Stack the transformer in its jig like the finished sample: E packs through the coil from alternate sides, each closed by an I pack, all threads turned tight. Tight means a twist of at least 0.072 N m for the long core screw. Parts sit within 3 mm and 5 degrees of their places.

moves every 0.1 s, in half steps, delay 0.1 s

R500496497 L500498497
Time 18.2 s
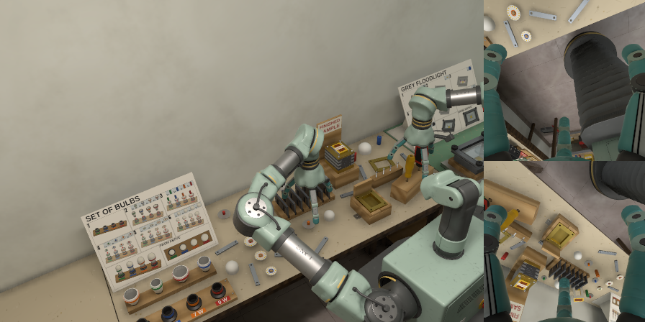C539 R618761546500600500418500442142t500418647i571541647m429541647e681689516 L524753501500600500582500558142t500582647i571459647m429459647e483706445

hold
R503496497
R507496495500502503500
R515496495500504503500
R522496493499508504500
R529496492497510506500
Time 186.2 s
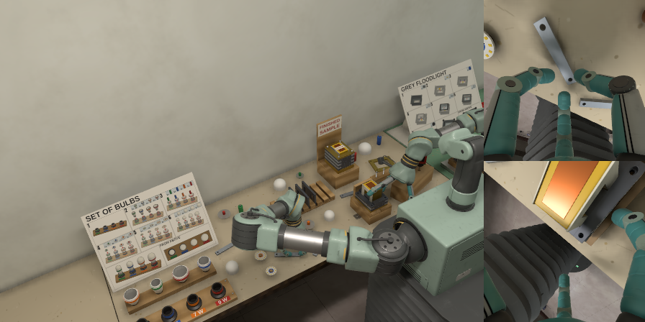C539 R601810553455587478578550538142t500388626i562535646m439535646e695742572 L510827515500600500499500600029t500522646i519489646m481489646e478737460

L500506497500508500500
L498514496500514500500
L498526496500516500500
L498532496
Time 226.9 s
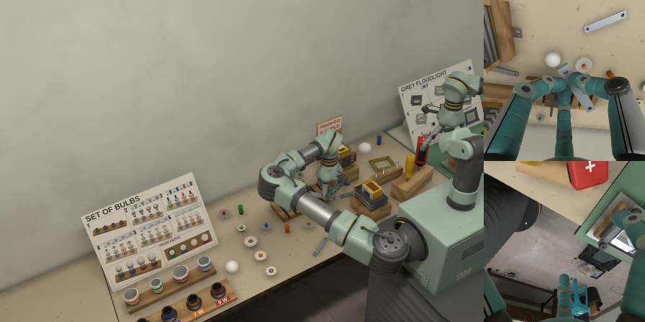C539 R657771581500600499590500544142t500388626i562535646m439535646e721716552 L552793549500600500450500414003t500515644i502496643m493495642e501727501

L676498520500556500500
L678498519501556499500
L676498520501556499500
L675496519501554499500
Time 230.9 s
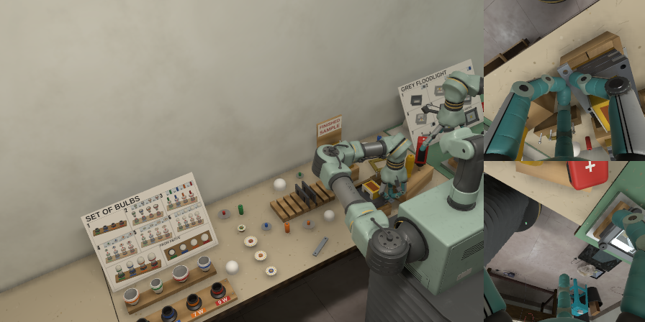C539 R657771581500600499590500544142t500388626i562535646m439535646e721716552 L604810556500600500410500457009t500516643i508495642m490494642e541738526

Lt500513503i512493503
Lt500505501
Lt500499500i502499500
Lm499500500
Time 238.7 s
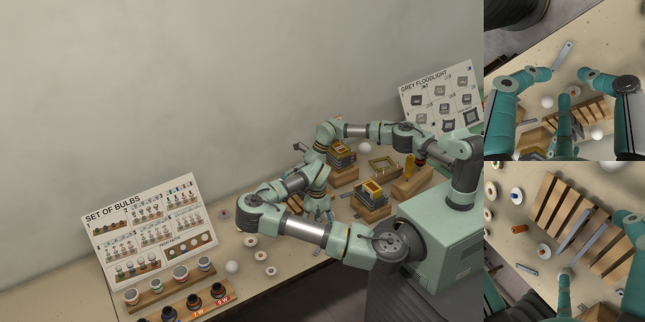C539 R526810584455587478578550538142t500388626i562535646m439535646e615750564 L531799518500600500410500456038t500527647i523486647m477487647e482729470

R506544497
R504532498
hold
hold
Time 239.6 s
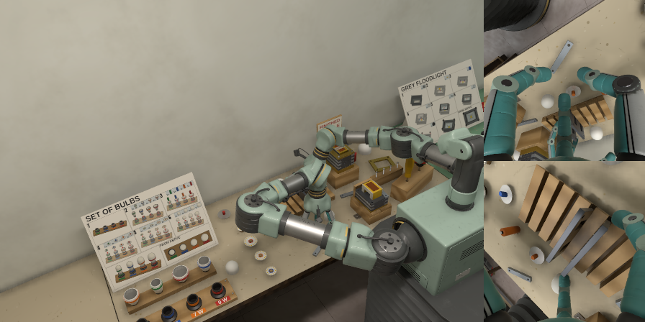C539 R526817584455587478578550538142t500388626i554531647m446531647e614754563 L531799518500600500410500456038t500527647i523486647m477487647e482729470

Ri480489500m520489500
Ri478491499m522491499
Ri479493499m522493499
hold
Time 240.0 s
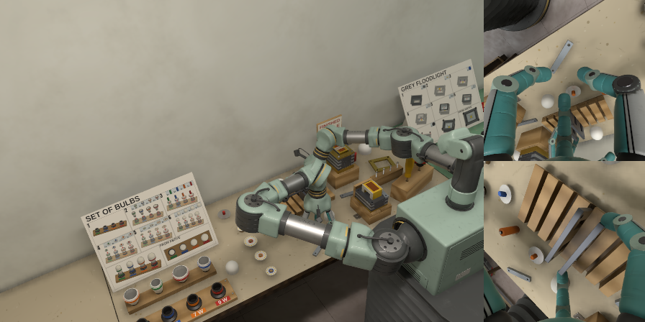C539 R527817584455587478578550538138t500388626i553526648m446527647e615754563 L531799518500600500410500456038t500527647i523486647m477487647e482729470

R503494494
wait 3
R503482494
R503466494
R503436494
R507406495
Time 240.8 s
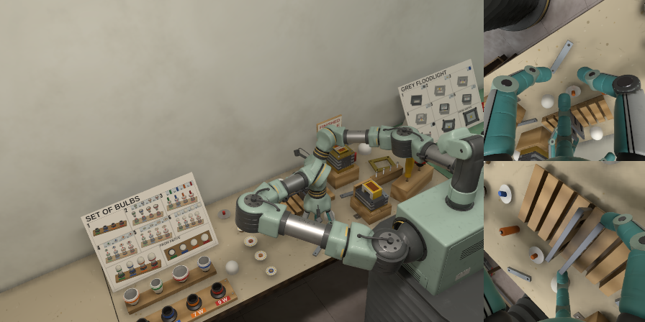C539 R526815584455587478578550538138t500388626i553526648m446527647e615752564 L531799518500600500410500456038t500527647i523486647m477487647e481729470

R524384492
R545372487
R580372478
R610376468
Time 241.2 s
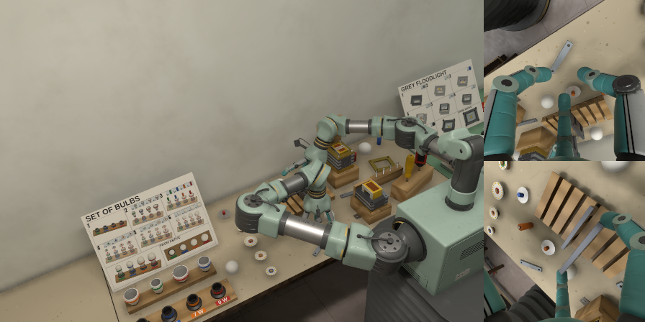C539 R529799583455587478578550538138t500388626i553526648m447526647e623741569 L531799518500600500410500456038t500527647i523486647m477487647e482729470

R640394460
R659412453e670434539
R670442450
R676466450
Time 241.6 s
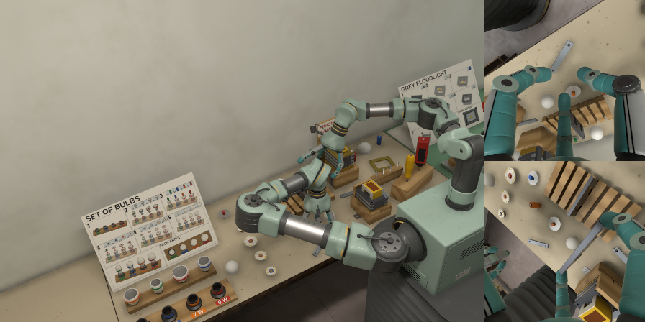C539 R549784577455587479578550538138t500388626i553525648m447526647e648730576 L531799518500600500410500456038t500527647i523486647m477487647e482729470

R677486448
R677494448
R666500451
R649504455
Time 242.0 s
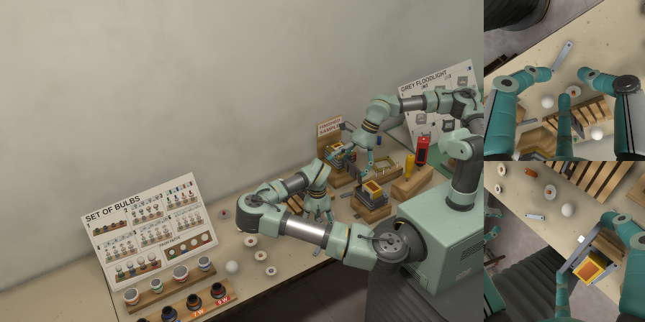C539 R575781570455587479578550538138t500388626i553525648m447526647e675729576 L531799518500600500410500456038t500527647i523486647m477487647e481729470

R613522465
R577542475
R542554487
R520552493
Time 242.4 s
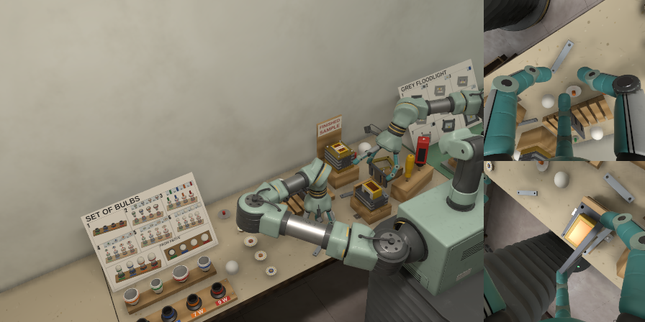C539 R592785565455587478578550538138t500388626i553525648m447526647e689732574 L532799518500600500410500456038t500527647i523486647m477487647e482729470

R504542496
R496532499
R496526499
R501520501
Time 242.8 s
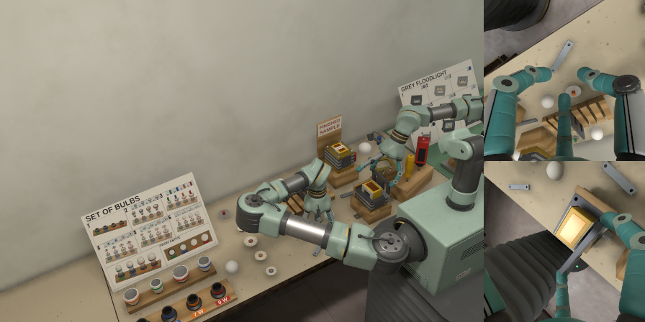C539 R592792565455587478578550538138t500388626i553525648m447526647e689736574 L532799518500600500410500456038t500527647i523486647m477487647e482729470

R516514506
R529510513
R540512518
R546518521
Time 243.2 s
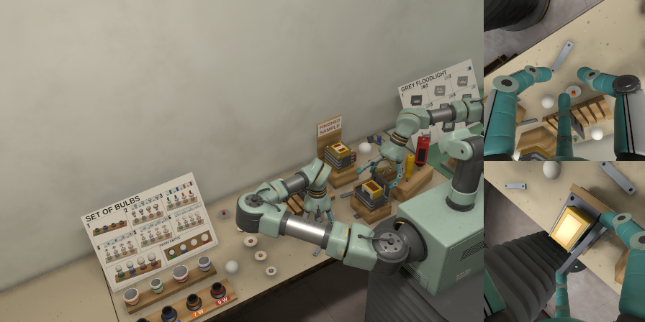C539 R594794566455587478578550538137t500388626i553524647m447524647e692737573 L532799518500600500410500456038t500527647i523486647m477487647e482729470

R546528521
R543538521
R533546517e520520493
R525548512
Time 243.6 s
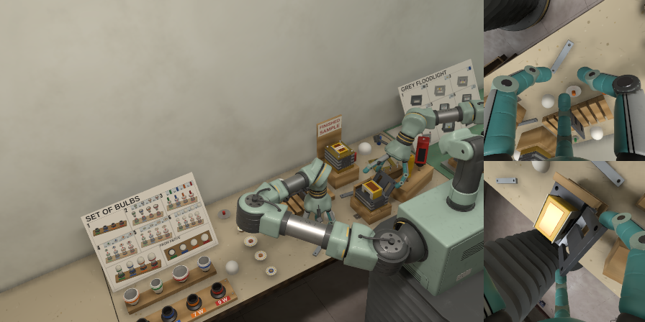C539 R601798570455587478578550538137t500388626i553524647m447524647e697740571 L532799518500600500410500456038t500527647i523486647m477487647e482729470

R516540506
R511532502 L500498497
R506520500
hold
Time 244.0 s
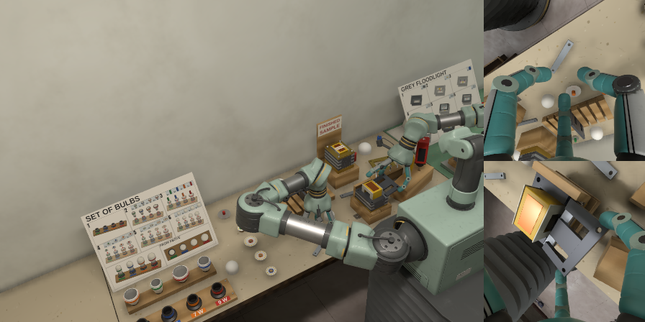C539 R604805571455587478578550538137t500388626i553524647m447524647e699742571 L532799518500600500410500456038t500527647i523486647m477487647e481729470

R501502499
hold
hold
hold
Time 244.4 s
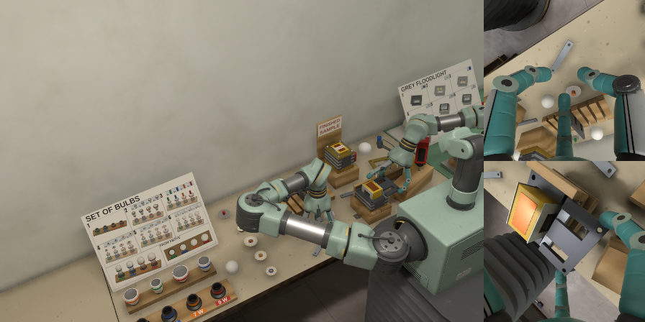C539 R604806571455587478578550538137t500388626i553524647m447524647e699742571 L532799518500600500410500456038t500527647i523486647m477487647e481729470

hold
hold
R497496497
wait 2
R499498499
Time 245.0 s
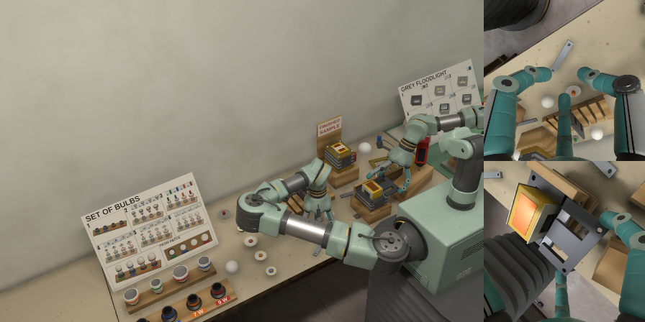C539 R604806571455587478578550538137t500388626i553524647m447524647e698742571 L532799518500600500410500456038t500527647i523486647m477487647e481729470

hold
hold
hold
R500496497
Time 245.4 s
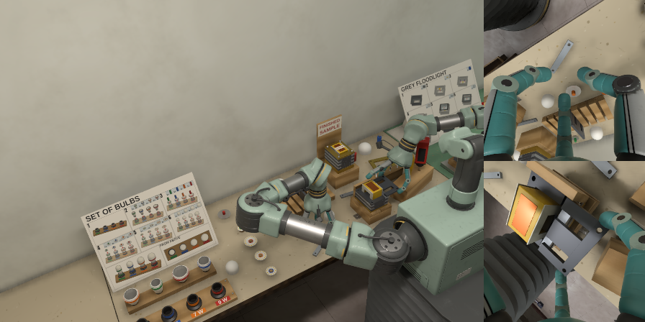C539 R603806571455587478578550538137t500388626i553524647m447524647e698742571 L532799518500600500410500456038t500527647i523486647m477487647e482729470

hold
R496498496
R494500495
R490500493
R488500492
R487498491
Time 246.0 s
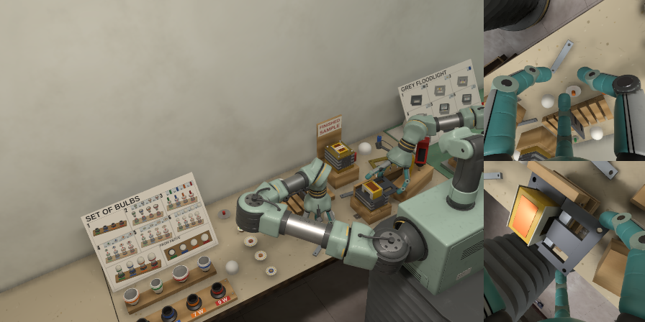C539 R602807571455587478578550538137t500388626i553524647m447524647e697743572 L532799518500600500410500456038t500527647i523486647m477487647e481729470

R487498491
R485496489
R485496489
R485496489
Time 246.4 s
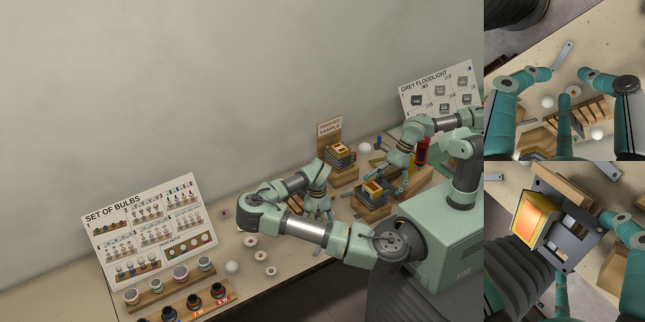C539 R600807570455587478578550538137t500388626i553524647m447524647e695743572 L532799518500600500410500456038t500527647i523486647m477487647e481729470

R487496491
R487498491
R487498491
R485498489
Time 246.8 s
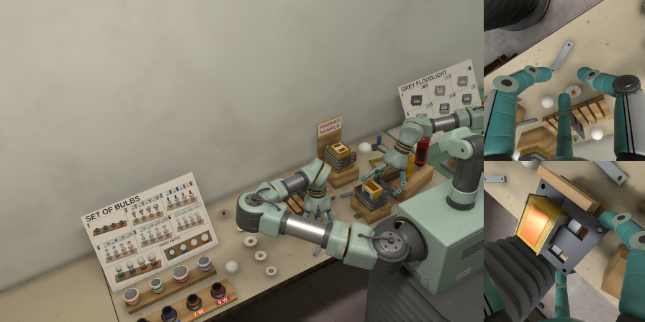C539 R598807569455587478578550538137t500388626i553524647m447524647e693743573 L531799518500600500410500456038t500527647i523486647m477487647e481729470

R487496491
hold
R494496495
hold
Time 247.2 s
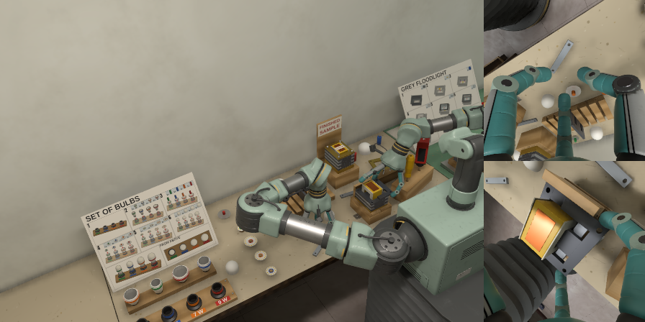C539 R596807568455587478578550538137t500388626i553524647m447524647e692743574 L531799518500600500410500456038t500527647i523486647m477487647e481729470

hold
hold
Ri485497500m515498500
Ri510506500m490506500
Ri512507499m488507499
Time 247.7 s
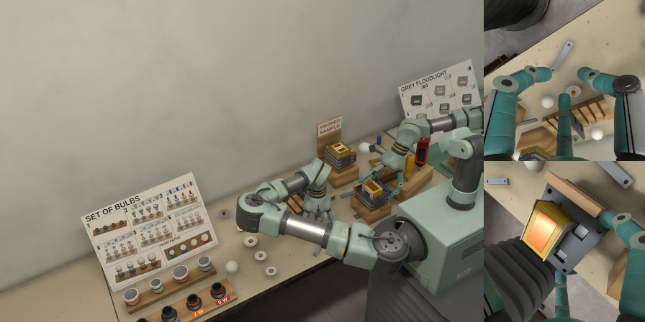C539 R596807568455587478578550538137t500388626i553524647m446524647e691743574 L531799518500600500410500456038t500527647i523486647m477487647e482729470

Ri515509497m485508497
Ri508507498m492507498
Ri500504500m500504500
Ri496502501m505503501
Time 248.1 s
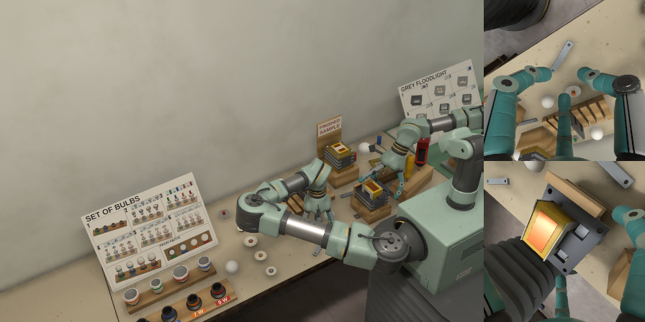C539 R596807568455587478578550538142t500388626i566534646m433534646e691743574 L531799518500600500410500456038t500527647i523486647m477487647e482729470

Ri495501501
hold
hold
R516496501m501500500
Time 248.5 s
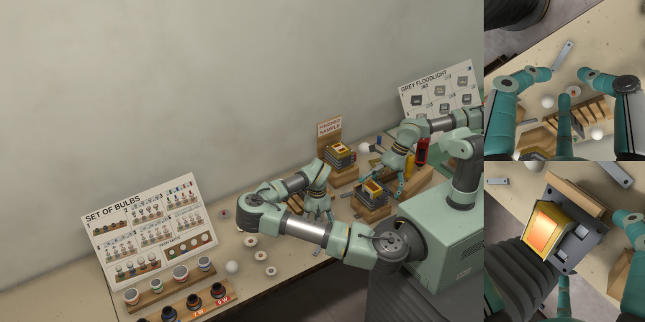C539 R596807568455587478578550538142t500388626i562535647m438535646e691743574 L531799518500600500410500456038t500527647i523486647m477487647e482729470

R530496497
R545494471
R552496437
R544496416
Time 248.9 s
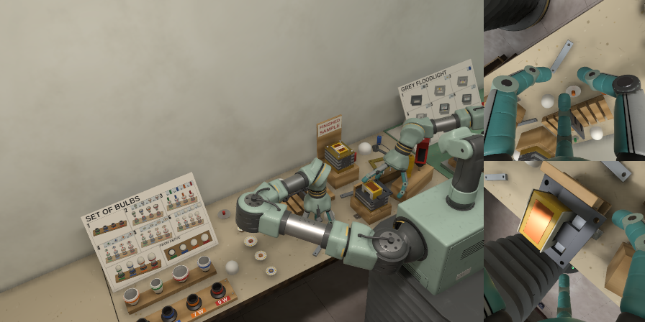C539 R602806563455587478578550538142t500388626i562535647m438535646e697743572 L532799518500600500410500456038t500527647i523486647m477487647e481729470

R530498414e526498489 Le501502501
R504498430
R482498451
R470498470
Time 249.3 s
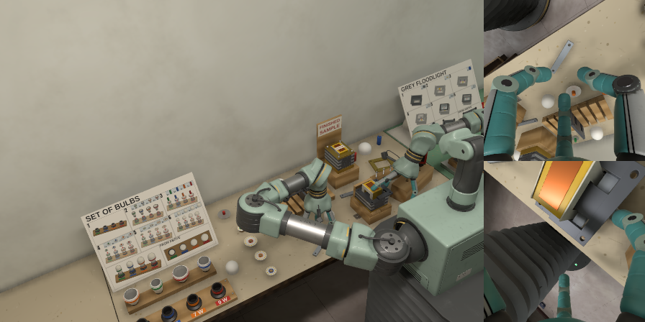C539 R604806554455587478578550538142t500388626i562536647m438535646e699743571 L532799518500600500410500456038t500527647i523486647m477487647e482729470

R471498484500500500500
R478498491i498498500
R486498495
Ri498497500
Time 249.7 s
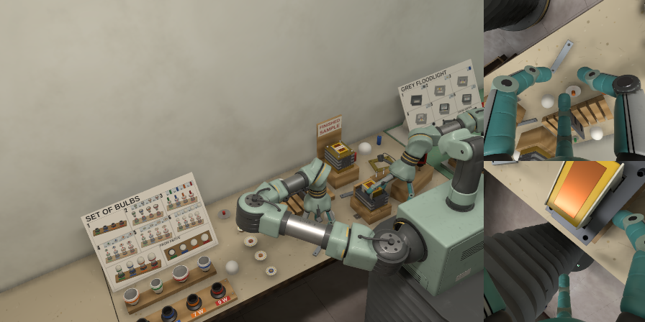C539 R600806552455587478578550538142t500388626i561536646m438535646e695743572 L531799518500600500410500456038t500527647i523486647m477487647e482729470

hold
R499496499
Ri500497501
R507496501i501497501
R513496504i502497501
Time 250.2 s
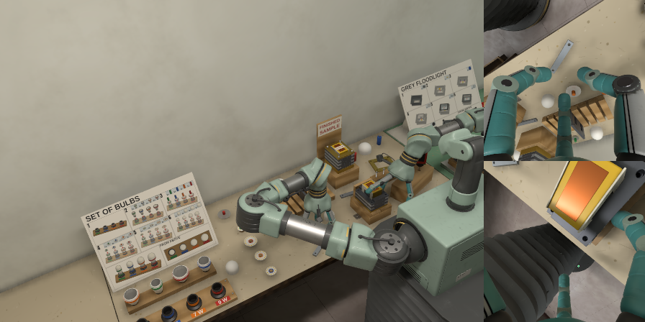C539 R600806552455587478578550538142t500388626i561535647m438535646e695743572 L532799518500600500410500456038t500527647i523486647m477487647e482729470

R513498504
Ri501500500
Ri500502500
Ri499502499
